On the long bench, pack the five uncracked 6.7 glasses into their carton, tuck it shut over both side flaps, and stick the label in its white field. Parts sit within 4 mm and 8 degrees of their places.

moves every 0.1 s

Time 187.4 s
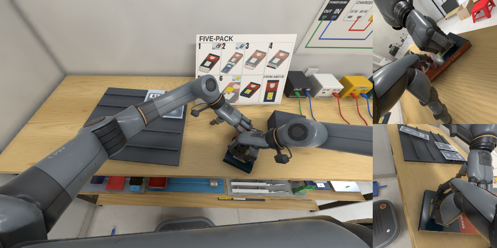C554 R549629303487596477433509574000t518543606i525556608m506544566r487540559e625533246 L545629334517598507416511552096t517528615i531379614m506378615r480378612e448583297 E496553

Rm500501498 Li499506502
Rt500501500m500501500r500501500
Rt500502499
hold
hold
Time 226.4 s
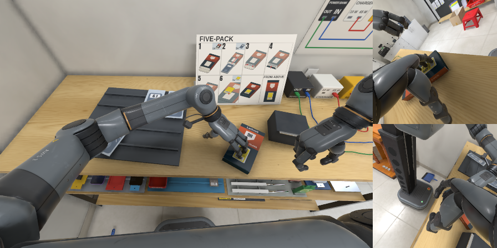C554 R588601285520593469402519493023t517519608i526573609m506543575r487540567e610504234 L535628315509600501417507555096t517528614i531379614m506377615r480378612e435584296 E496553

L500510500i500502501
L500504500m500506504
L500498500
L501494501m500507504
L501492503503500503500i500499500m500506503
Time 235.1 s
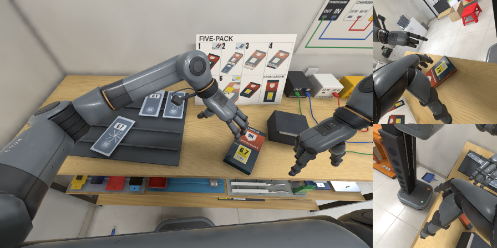C554 R588601284520593469402518493071t517487622i529605624m506543575r487540567e610504234 L527602320509599511417501556096t517528615i531379615m506378615r480378612e427571299 E496553

L494488502
hold
hold
hold
hold
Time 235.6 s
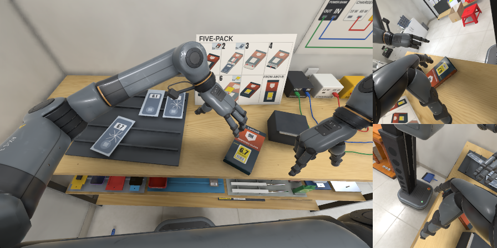C554 R587601284520593469402518493071t517487622i529605624m506543575r487540567e610504234 L526599320508599511417501556096t517528615i531379615m506378615r480378612e426570299 E496553

hold
hold
hold
hold
hold
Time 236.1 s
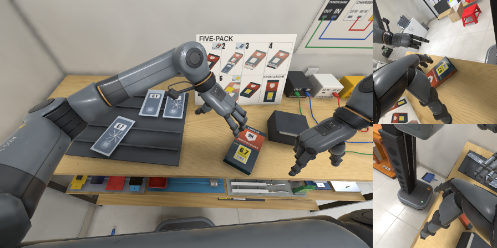C554 R588601284520593469402518493071t517487622i529605624m506543575r487540567e610504234 L526599320508599511417501556096t517528615i531379615m506378615r480378612e426570299 E496553

done
